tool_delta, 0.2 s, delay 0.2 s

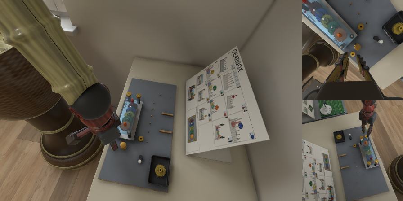R -112 530 172, 0 100 0, 61 0 -79, 28. Base. Camera 606, 5 82 57, 100 -6 0

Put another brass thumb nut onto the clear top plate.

R502500535 B500500500
